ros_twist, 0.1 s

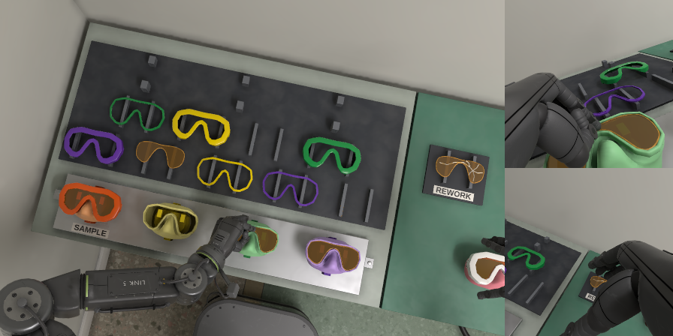R 480 -319 294, -1 46 -89, 100 3 0, 81, tips 12 -9 104, 18 87 105, 3 88 106, -10 88 102, -23 85 88. L 462 105 77, 24 -51 -83, -96 0 -28, 0, tips 18 -37 68, 15 -41 105, 5 -36 63, -8 -34 56, -19 -32 50. Base. Camera 446 114 1146, 14 2 -99, 21 -98 1

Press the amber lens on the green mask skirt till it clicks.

right_twist: {linear: {x: 0.000, y: 0.000, z: 0.000}, angular: {x: 0.00, y: 0.00, z: 0.00}}
right_gripper: {position: 0.081}
right_thumb: {thumb_x: 0.000, thumb_y: 0.000, thumb_z: 0.000}
right_index: {index_x: 0.000, index_y: 0.000, index_z: 0.000}
right_middle: {middle_x: 0.000, middle_y: 0.000, middle_z: 0.000}
right_ring: {ring_x: 0.000, ring_y: 0.000, ring_z: 0.000}
right_little: {little_x: 0.000, little_y: 0.000, little_z: 0.000}
left_twist: {linear: {x: 0.001, y: 0.005, z: 0.002}, angular: {x: 0.00, y: 0.00, z: 0.00}}
left_gripper: {position: 0.000}
left_thumb: {thumb_x: 0.000, thumb_y: 0.000, thumb_z: 0.000}
left_index: {index_x: 0.000, index_y: 0.000, index_z: 0.000}
left_middle: {middle_x: 0.000, middle_y: 0.000, middle_z: 0.000}
left_ring: {ring_x: 0.000, ring_y: 0.000, ring_z: 0.000}
left_little: {little_x: 0.000, little_y: 0.000, little_z: 0.000}
cmd_vel: {linear: {x: 0.000, y: 0.000}, angular: {z: 0.00}}
